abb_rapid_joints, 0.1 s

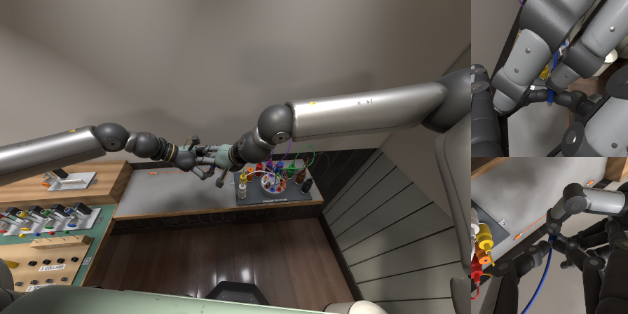R joints 107 20 -103 119 -50 -19 107, 503 101 1080, 40 49 -77, 6 83 55, 2, tips 0 -8 143, 23 79 145, 0 11 147, -23 60 151. L joints 86 68 -94 120 -35 14 158, 509 120 1057, 22 -76 -61, -97 -23 -6, 4, tips 0 13 130, 23 -88 141, 0 -9 131, -23 -78 145. Torso joints 784. Base. Camera 135 9 1511, 69 6 -72, 8 -100 0
T_ROB_R: MoveAbsJ [106.7,20.3,-102.8,119.1,-49.6,-18.8,106.7], vmax, fine, tool0;
T_ROB_R: g_MoveTo 1.9;
T_ROB_R: Set_thumb [0.0,-8.2,143.4];
T_ROB_R: Set_index [23.0,78.8,145.0];
T_ROB_R: Set_middle [0.0,11.4,146.9];
T_ROB_R: Set_ring [-23.0,60.2,150.7];
T_ROB_L: MoveAbsJ [85.7,68.3,-94.1,120.4,-34.7,13.7,157.5], vmax, fine, tool0;
T_ROB_L: g_MoveTo 4.1;
T_ROB_L: Set_thumb [0.0,13.1,130.0];
T_ROB_L: Set_index [23.0,-87.6,140.8];
T_ROB_L: Set_middle [0.0,-8.6,131.0];
T_ROB_L: Set_ring [-23.0,-77.9,145.3];
Set_torso [784.1];
Set_base [0.0,0.0,0.0];

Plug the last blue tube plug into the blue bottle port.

T_ROB_R: MoveAbsJ [106.7,20.2,-102.6,118.9,-49.2,-18.9,106.4], vmax, fine, tool0;
T_ROB_R: g_MoveTo 0.0;
T_ROB_R: Set_thumb [0.0,1.3,138.9];
T_ROB_R: Set_index [23.0,84.2,142.4];
T_ROB_R: Set_middle [0.0,-12.1,136.4];
T_ROB_R: Set_ring [-23.0,83.8,142.0];
T_ROB_L: MoveAbsJ [85.7,67.9,-94.2,120.5,-34.8,13.5,157.5], vmax, fine, tool0;
T_ROB_L: g_MoveTo 0.0;
T_ROB_L: Set_thumb [0.0,-4.4,117.7];
T_ROB_L: Set_index [23.0,-87.7,140.2];
T_ROB_L: Set_middle [0.0,17.8,107.6];
T_ROB_L: Set_ring [-23.0,-77.7,145.4];
Set_base [0.1,0.0,0.0];
